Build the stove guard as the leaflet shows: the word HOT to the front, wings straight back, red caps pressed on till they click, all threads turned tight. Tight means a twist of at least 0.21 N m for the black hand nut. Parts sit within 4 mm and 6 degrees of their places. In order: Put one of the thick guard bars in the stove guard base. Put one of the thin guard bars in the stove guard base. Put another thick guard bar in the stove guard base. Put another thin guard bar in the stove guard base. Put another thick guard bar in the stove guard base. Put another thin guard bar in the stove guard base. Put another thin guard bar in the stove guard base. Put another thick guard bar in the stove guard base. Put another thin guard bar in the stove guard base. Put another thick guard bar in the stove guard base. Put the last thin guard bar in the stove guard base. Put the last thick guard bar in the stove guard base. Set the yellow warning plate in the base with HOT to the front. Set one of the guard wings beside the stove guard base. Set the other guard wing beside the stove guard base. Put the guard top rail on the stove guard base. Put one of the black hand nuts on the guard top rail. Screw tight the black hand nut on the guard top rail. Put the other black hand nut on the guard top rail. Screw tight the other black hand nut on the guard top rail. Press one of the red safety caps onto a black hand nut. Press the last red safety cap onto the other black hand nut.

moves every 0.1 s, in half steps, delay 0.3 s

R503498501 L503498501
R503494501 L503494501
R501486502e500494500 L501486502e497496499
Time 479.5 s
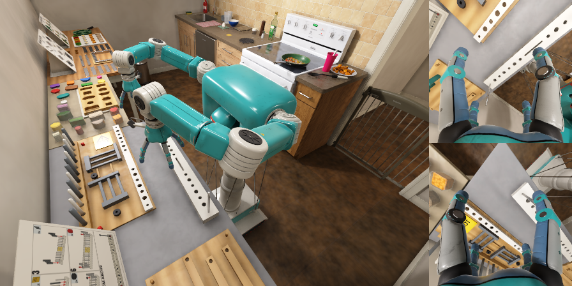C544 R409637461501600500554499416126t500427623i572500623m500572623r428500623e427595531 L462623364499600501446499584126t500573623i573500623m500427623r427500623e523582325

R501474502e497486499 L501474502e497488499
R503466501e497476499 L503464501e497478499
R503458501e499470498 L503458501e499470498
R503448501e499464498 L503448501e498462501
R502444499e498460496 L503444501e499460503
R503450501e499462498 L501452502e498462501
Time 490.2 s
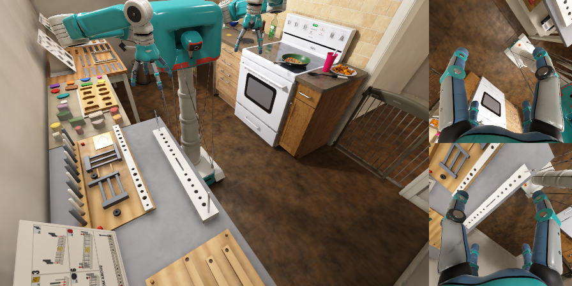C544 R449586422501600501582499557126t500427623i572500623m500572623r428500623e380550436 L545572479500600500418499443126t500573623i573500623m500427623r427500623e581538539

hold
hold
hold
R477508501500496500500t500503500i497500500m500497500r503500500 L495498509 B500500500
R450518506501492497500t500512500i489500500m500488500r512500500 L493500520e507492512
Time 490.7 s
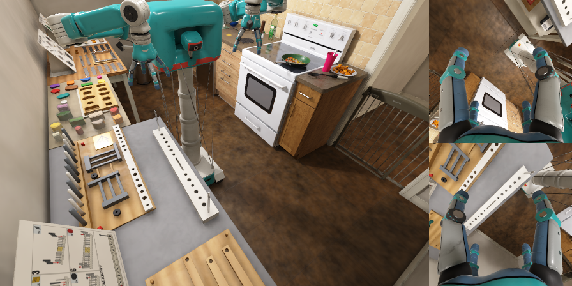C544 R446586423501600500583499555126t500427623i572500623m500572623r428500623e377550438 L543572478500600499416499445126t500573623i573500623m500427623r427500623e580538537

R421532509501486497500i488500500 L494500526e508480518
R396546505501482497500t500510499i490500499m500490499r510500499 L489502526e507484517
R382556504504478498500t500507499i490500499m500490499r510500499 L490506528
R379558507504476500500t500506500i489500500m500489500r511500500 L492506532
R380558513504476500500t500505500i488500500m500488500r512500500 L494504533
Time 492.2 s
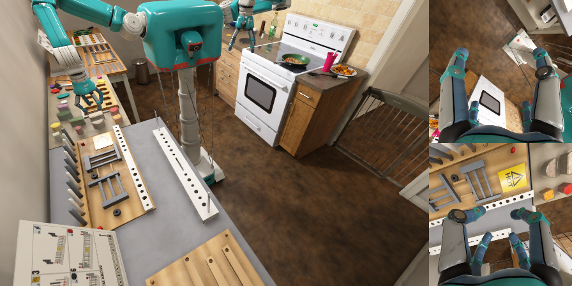C544 R372624431502600506547494588055t500461623i530500623m500529623r471500623e344527479 L539577497500600500416499445126t500573623i573500623m500427623r427500623e588536549

R418544537494482502500t500502500i498500500m500498500r502500500 L494504528
R438532528494486502500t500504499i494500498m500494498r506500498 L494504522
R456522520497490503500t500512496i487500494m500487494r513500494 L495502515
R477512512499494503500t500499500i500500501m500501500r499500500 L499500509
Rt500503499i495500499m500496499r504500499
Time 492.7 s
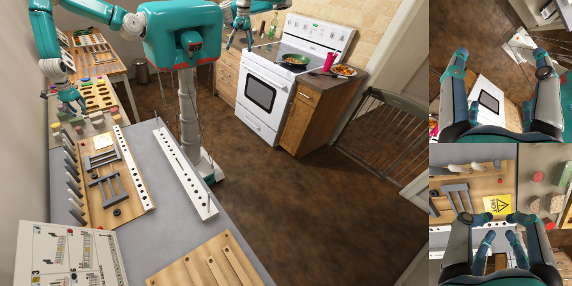C544 R347638440502600502531497595034t500474622i522500622m500521622r479500622e342527483 L537579505500600500416499445126t500573623i573500623m500427623r427500623e590536553

Rt500496503i509500504m500510504r490500504
Rm500507503r493500503
hold
hold
hold
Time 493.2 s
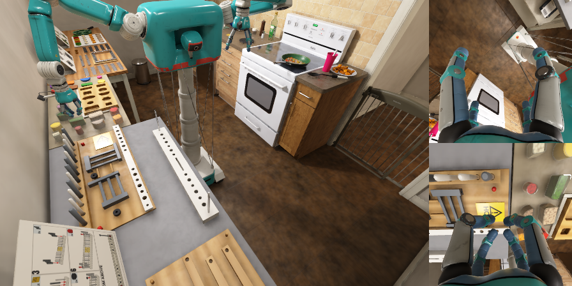C544 R339643444500600500525500597025t500479621i516500621m500517621r483500621e342528482 L536579507499600500416499445126t500573623i573500623m500427623r427500623e591536554

Ri501500500
hold
R498496501 L498496501
hold
R501496502 L498496501
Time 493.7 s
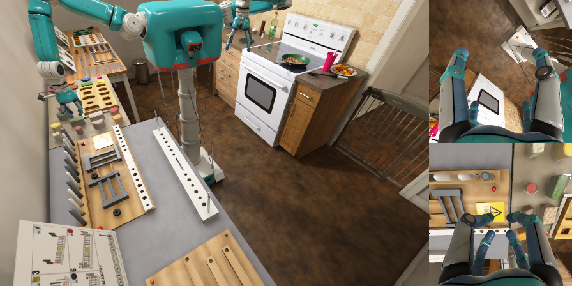C544 R339643444500600500525500597033t500476623i523500623m500523623r477500623e342528482 L536579507499600500416499445126t500573623i573500623m500427623r427500623e591536554

hold
hold
R487502484500498500500
R474508463
R458518442500496500500
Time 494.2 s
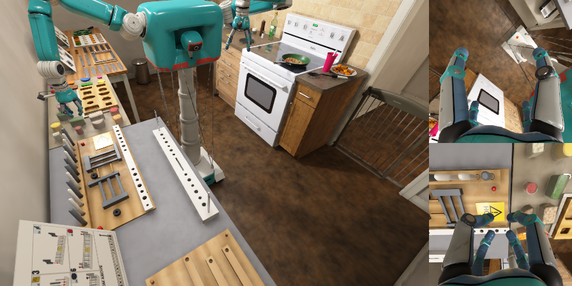C544 R339642444500600500525500597033t500476623i524500623m500523623r477500623e342528483 L536579507499600500416499445126t500573623i573500623m500427623r427500623e591536554

R449526430500494500500
R454530448
R469528472
R483514490498500501500
hold
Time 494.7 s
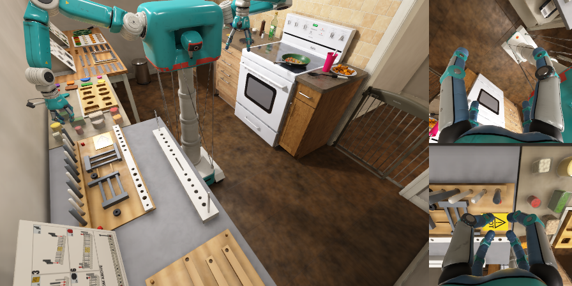C544 R331646432500600500522500598033t500476623i524500623m500523623r477500623e341536476 L536579507499600500416499445126t500573623i573500623m500427623r427500623e591536554

hold
hold
hold
hold
hold
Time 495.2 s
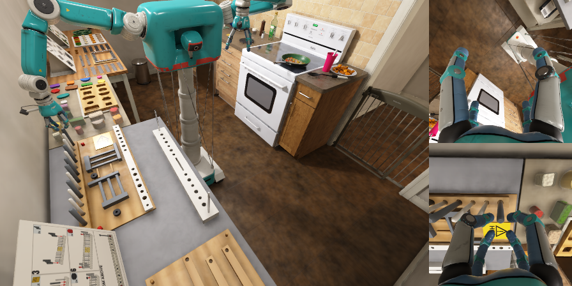C544 R326650428500600500522500598033t500476623i524500623m500523623r477500623e341541472 L536579507499600500416499445126t500573623i573500623m500427623r427500623e591536554

R498514501t500509500i492500500m500492500r508500500
R498532501t500504499i497500499m500497499r503500499
R500538500t500507497i490500496m500490496r510500496
R498532501t500505500i495500500m500495500r505500500
R498518501t500503501i498500501m500498501r502500501
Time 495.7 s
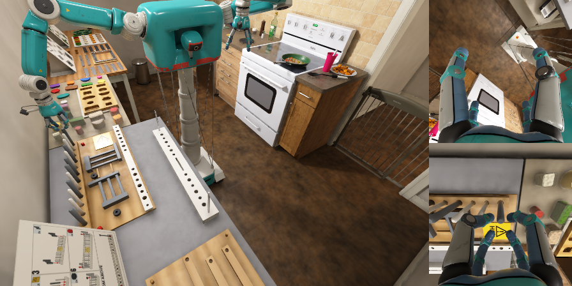C544 R326652428500600500522500598030t500478623i522500623m500522623r478500623e341542471 L536579507499600500416499445126t500573623i573500623m500427623r427500623e591536554

Rt500502502i499500502m500499502r501500502
Rt500503501i496500501m500496501r504500501
R501498502t500505498i493500497m500493497r507500497
Rt500502500i497500500m500497500r503500500
Rt500504498i496500498m500495498r504500498
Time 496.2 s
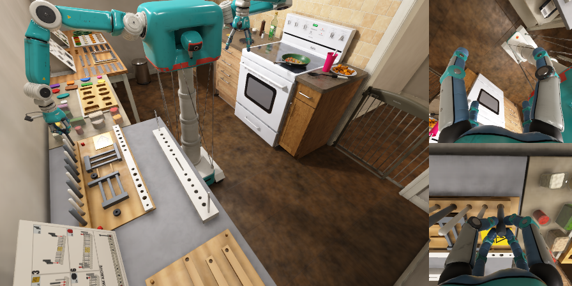C544 R326659428500600500522500598016t500486623i516500623m500516623r484500623e342547468 L536579507499600500416499445126t500573623i573500623m500427623r427500623e591536554

Rt500507496i491500495m500490495r509500495
Rt500508496i490500495
Rt500506497i492500496m500491495r507500496
Rm500492496r507500497
hold
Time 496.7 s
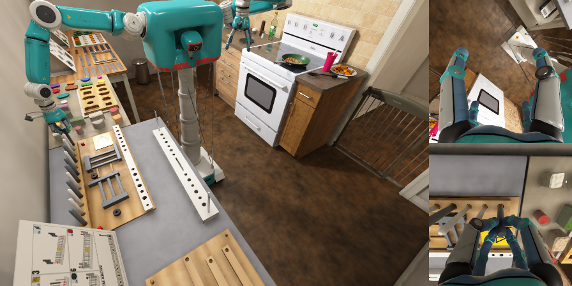C544 R326659428500600500522500598012t500488624i514500623m500513624r487500623e342547468 L536579507499600500416499445126t500573623i573500623m500427623r427500623e591536554

Rm500491496
R500494500
R498478501
R499456503
R502438504
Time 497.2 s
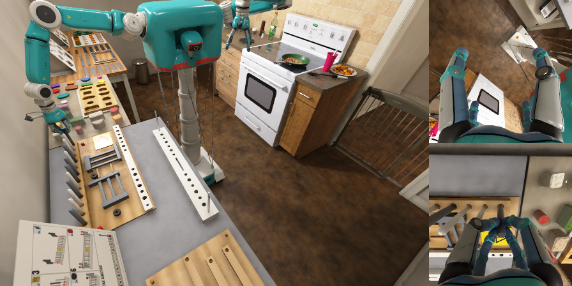C544 R326659428500600500522500598011t500488623i513500623m500513623r488500623e342547468 L536579507499600500416499445126t500573623i573500623m500427623r427500623e591536554

R512432508
R548454528
R588482544
R611496543
R622500532e500492506
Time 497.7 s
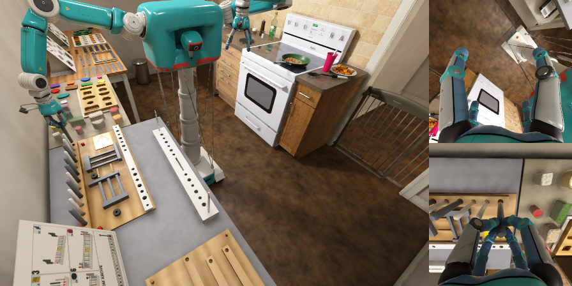C544 R327647429500600500522500598011t500488623i513500623m500513623r488500623e341538474 L536579507499600500416499445126t500573623i573500623m500427623r427500623e591536554

R626504521
R625504515
R626504517
R626502517
R626504517
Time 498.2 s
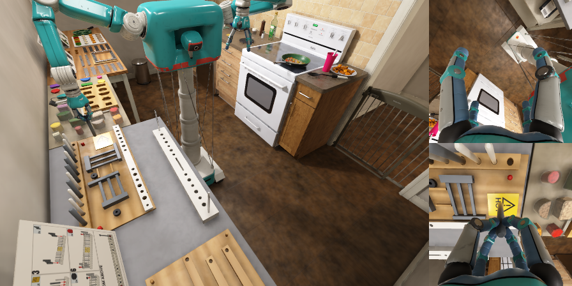C544 R357645438500600500521500598011t500488623i513500623m500513623r488500623e342533477 L536579507499600500416499445126t500573623i573500623m500427623r427500623e591536554

R628504516499502498500
R628504516
R625502515
R624504517
R621504521e566578429
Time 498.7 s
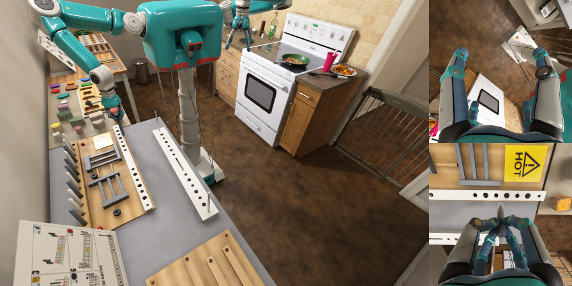C544 R392647443500600500521500598011t500488623i513500623m500513623r488500623e344544466 L536579507500600500416499445126t500573623i573500623m500427623r427500623e591536554

R609506528e575570436
R589506532
R566506533
R543504525
R521502515
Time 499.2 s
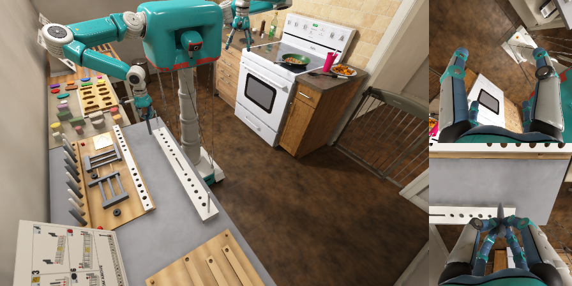C544 R423648448501600500521499598011t500488623i513500623m500513623r488500623e359565447 L536579507500600500416499445126t500573623i573500623m500427623r427500623e591536554

hold
hold
hold
R499498503498500501500
hold
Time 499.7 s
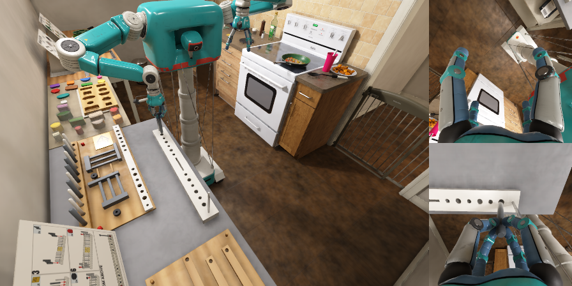C544 R436650454500600501522499598011t500488623i513500623m500513623r488500623e368573442 L536579507499600500416499445126t500573623i573500623m500427623r427500623e591536554

hold
hold
R496510500502500499500
R492522501
R494526502502500499500
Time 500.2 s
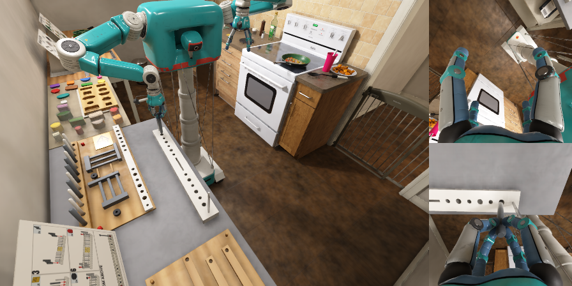C544 R436650454500600500522500598011t500488623i513500623m500513623r488500623e368573442 L536579507499600500416499445126t500573623i573500623m500427623r427500623e591536554

R498526501
R498528501
R499528503
R499518503
hold
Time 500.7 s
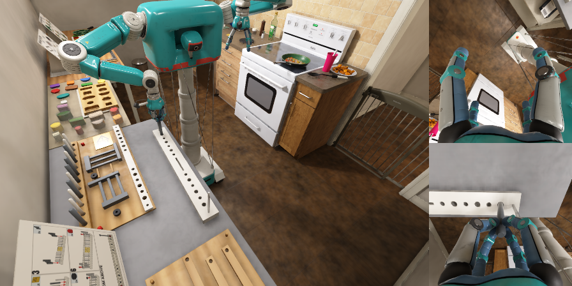C544 R435656454501600501522499598011t500488623i513500623m500513623r488500623e368576443 L536579507499600500416499445126t500573623i573500623m500427623r427500623e591536554

R498500501
hold
Rt500505498i494500498m500493497r505500498
Rt500502499i498500499m500497499r502500499
Rt500499500i501500500m500501500r499500500
Rt500498500i502500500m500502500r498500500
Rt500497500i503500500m500503500r497500500
Rt500496500i504500500m500504500r496500500
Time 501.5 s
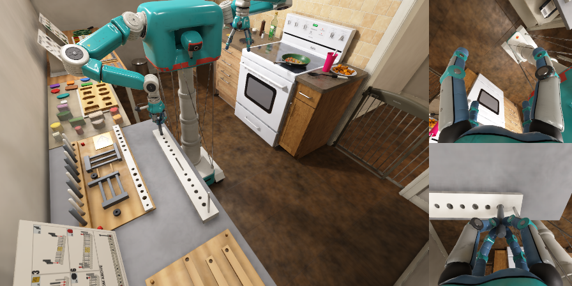C544 R435660454501600501522499598012t500488623i513500623m500513623r488500623e368579443 L536579507499600500416499445126t500573623i573500623m500427623r427500623e591536554

R501496502t500491500i509500500m500509500r491500500
Rt500492500
hold
hold
hold
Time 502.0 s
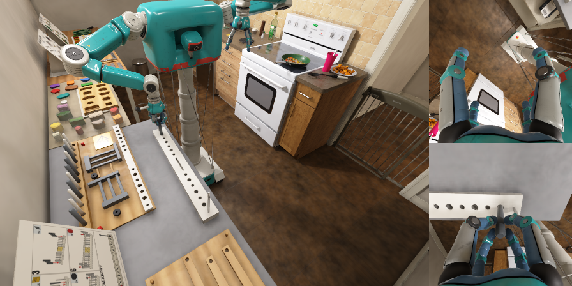C544 R435661454501600501522499598020t500484623i517500623m500517623r484500623e369579443 L536579507499600500416499445126t500573623i573500623m500427623r427500623e591536554

hold
R498494501
R498478501
R500458500
R498438501
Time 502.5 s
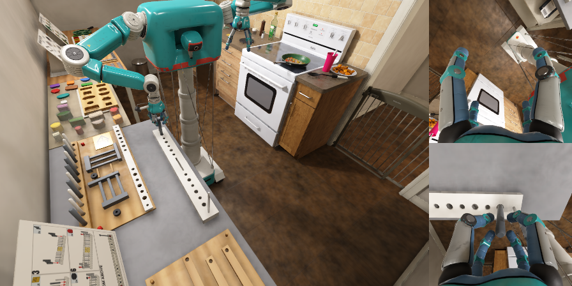C544 R435661454501600501522499598034t500477623i524500623m500524623r477500623e369579443 L536579507499600500416499445126t500573623i573500623m500427623r427500623e591536554

R491426499e483446501
R455442486e456434520
R413470473e429426547
R389490468
R381496465
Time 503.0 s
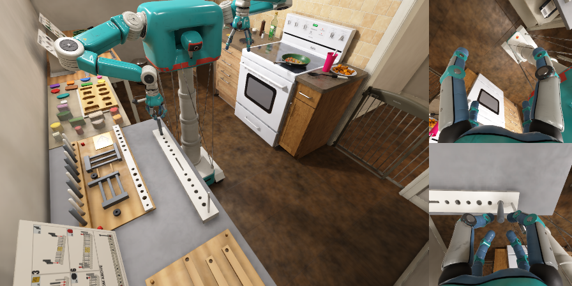C544 R434648454501600501522499598034t500477623i524500623m500524623r477500623e366571443 L536579507499600500416499445126t500573623i573500623m500427623r427500623e591536554

R381500463
R381500463
R381500463
R379500464
R380500466
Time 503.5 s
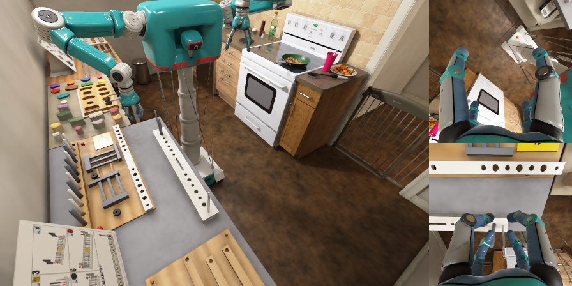C544 R406645445501600501522499598034t500477623i524500623m500524623r477500623e348550459 L536579507499600500416499445126t500573623i573500623m500427623r427500623e591536554

R381500465
R383500464
R382500462
R383500464
R384500466
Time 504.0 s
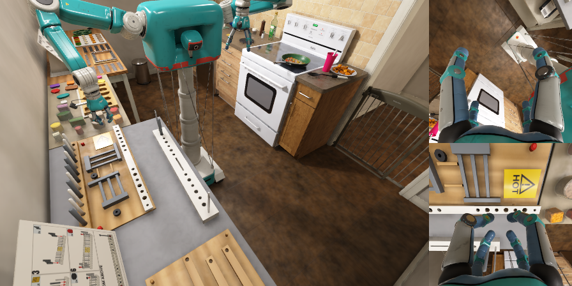C544 R377646435501600501522499598034t500477623i524500623m500524623r477500623e343537471 L536579507499600500416499445126t500573623i573500623m500427623r427500623e591536554

R392506465
R406512468
R433520474
R461522484
R484514492
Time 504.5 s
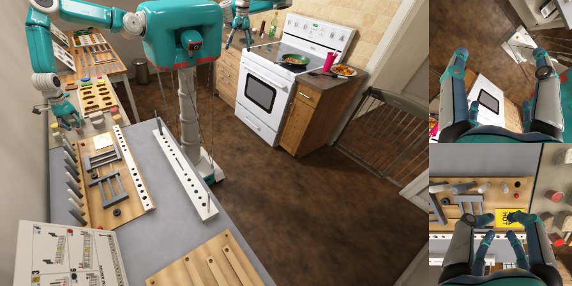C544 R342647423501600500522500597034t500477623i524500623m500524623r477500623e342539471 L536579507499600500416499445126t500573623i573500623m500427623r427500623e591536554

hold
hold
hold
hold
hold
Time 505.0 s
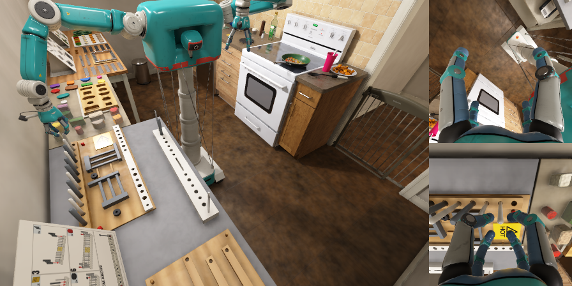C544 R332651419501600500522500598034t500477623i524500623m500524623r477500623e342545468 L536579507499600500416499445126t500573623i573500623m500427623r427500623e591536554

hold
R501512502t500509500i492500500m500491500r508500500
R501528502t500512500i489500500m500488500r511500500
R501534502501500502500t500512500i488500500m500487500r512500500
R498528501t500506500i495500500m500494500r505500500
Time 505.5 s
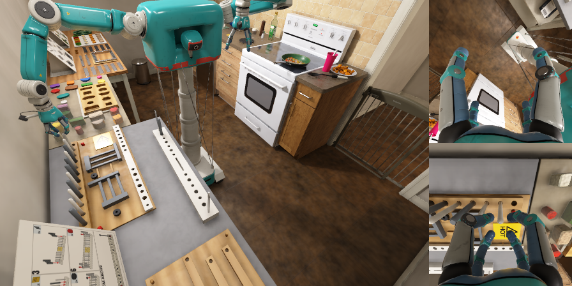C544 R332651419500600500522500598034t500477623i524500623m500524623r477500623e342545468 L536579507499600500416499445126t500573623i573500623m500427623r427500623e591536554

R500516500t500503500i494500500m500495500r505500500
R501504502t500504498i495500498m500494497r505500498
Rt500507496i491500495m500489494r509500495
Rt500508495i491500494m500489493r509500494
Rt500506497i493500496m500491495r507500496
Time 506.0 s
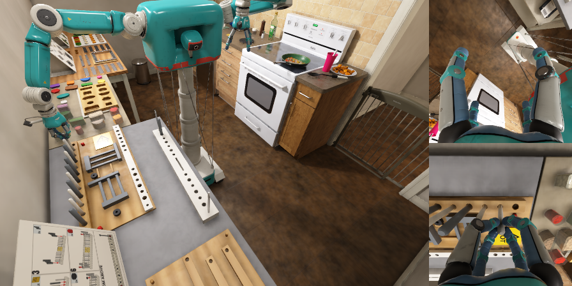C544 R332659419500600500522500598010t500489624i513500623m500513624r488500623e343550465 L536579507499600500416499445126t500573623i573500623m500427623r427500623e591536554

Rt500506497i492500496m500490495r507500496
Rt500508495i490500494m500487493r510500494
Rt500509495i489500494r511500494
hold
Rt500509495i488500494m500485492r512500494
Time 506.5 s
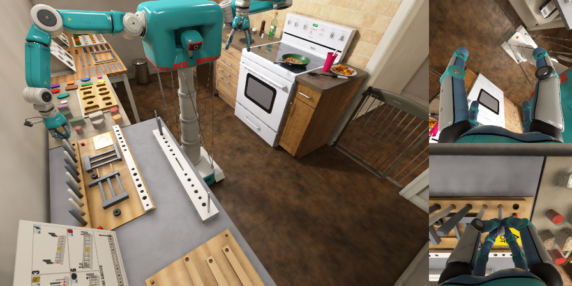C544 R332659419500600500522500598007t500490623i511500622m500511623r490500622e343550465 L536579507499600500416499445126t500573623i573500623m500427623r427500623e591536554

Ri488500493m500485491
Rr512500493
R498494501
R498478501
R501458502
